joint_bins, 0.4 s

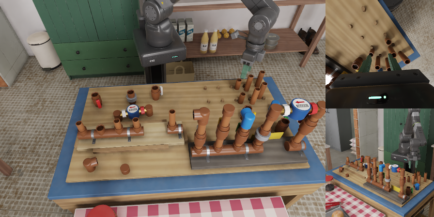R joints -38 43 81 0 56 -2, 514 274 151, 0 -1 -100, -65 76 -1, 48. Torso joints 528. Base. Camera 1144 -236 763, -65 14 -75, 25 97 -3

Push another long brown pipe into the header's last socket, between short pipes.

111 138 123 130 123 121 112 128 128 128 128
